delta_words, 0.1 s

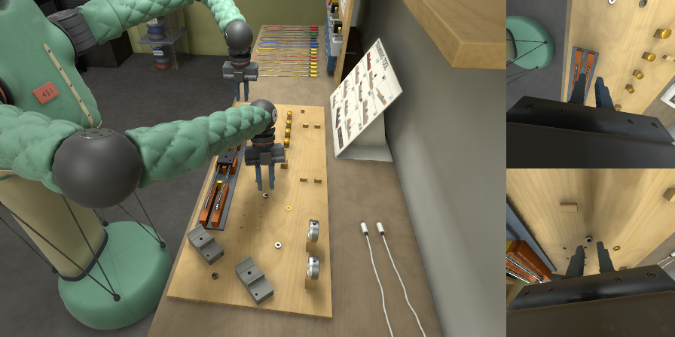R 20 667 662, 5 91 -41, 99 0 12, 24. L -53 557 991, 0 100 0, 99 0 -14, 18. Base. Camera 720, -2 67 74, 100 3 0

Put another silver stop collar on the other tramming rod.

R near 2 L near 2 open 1 B500500500
